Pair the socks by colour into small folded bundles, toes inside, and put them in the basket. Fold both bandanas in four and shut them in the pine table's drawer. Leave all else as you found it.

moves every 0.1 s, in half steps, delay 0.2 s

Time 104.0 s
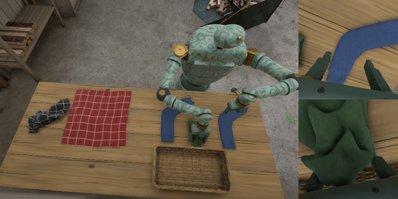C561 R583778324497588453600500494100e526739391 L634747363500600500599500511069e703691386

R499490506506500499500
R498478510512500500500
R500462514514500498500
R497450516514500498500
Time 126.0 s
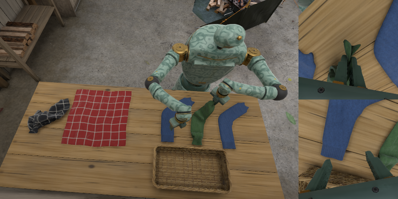C561 R546750340500600500590500545070e507717398 L616761385499600499558500419006e689709377

L524546516500508500500
L520544514500506500500
L518542511500506500500
L513536508
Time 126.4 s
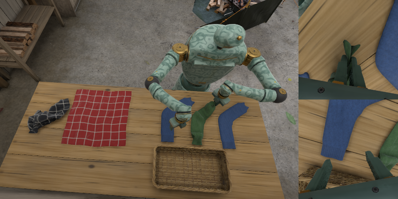C561 R546750340500600500590500545070e507717398 L622771389500600500551500414006e694717378

L509528508500504500503e509534506
L505518505
L502510502500502500516
L500506500
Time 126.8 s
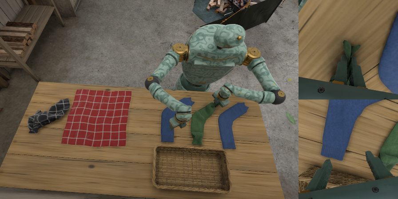C561 R546750340500600500590500545070e507717398 L624778390500600500548500412009e696723379

L500502502500500500516
hold
L500498502500500500515
hold
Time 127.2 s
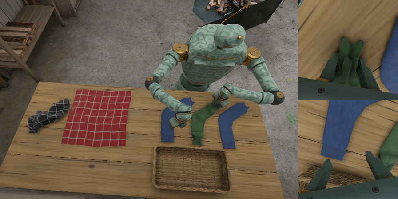C561 R546750340500600500590500545070e507717398 L624780390500600500548500412042e696724379

L500498502500500500516
hold
L500498502500500500515
hold
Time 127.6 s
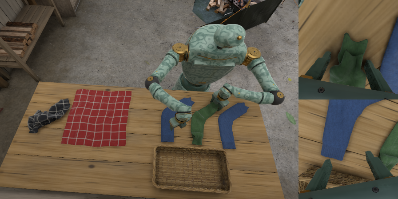C561 R546750340500600500590500545070e507717398 L624779390500600500548500412072e696724379

L500498500500498500500
L502490502500488500500
L502480502500478500500
L502464502498474500500
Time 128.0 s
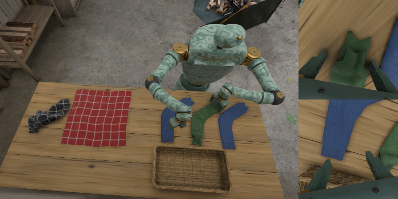C561 R546750340500600500590500545070e507717398 L624779390500600500549501413087e696723379

L503454505500474500500
L503446505500472500500
L503448505500472500500
L504454503500472500500
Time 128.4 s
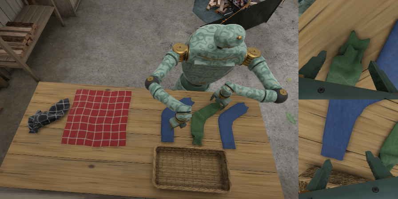C561 R546750340500600500590500545070e507717398 L625772390500600500562500422087e696716379

L504466503500474500496e501472504
L504478503500472500500
L502486502500470500497
L502490502500470500500
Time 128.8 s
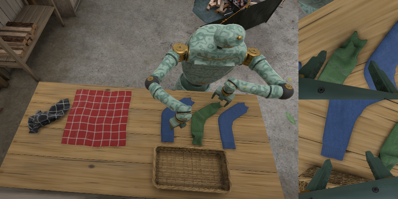C561 R546750340500600500590500545070e507717398 L626763391500600500578500438083e697705380

L502492502500470500496
L502492502500470500500
L502492502500468500496
L501494504500468500500
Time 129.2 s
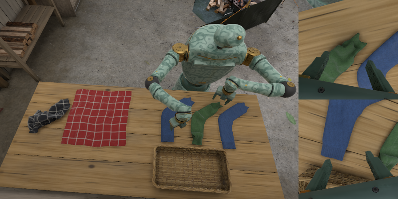C561 R546750340500600500590500545070e507717398 L626761391500600500589500454076e697702380

L503494505500470500496
L504494503500470500500e504494503
L502496502500470500496
L502496502500470500500
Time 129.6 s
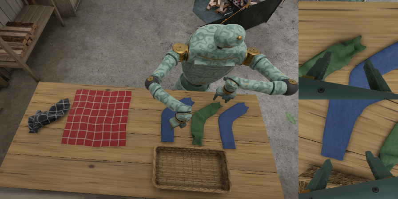C561 R546750340500600500590500545070e507717398 L626759391500600500598500478068e698697382

L502496502500470500496
L502496502500470502500
L502498502500472502500
L502500502500482500500
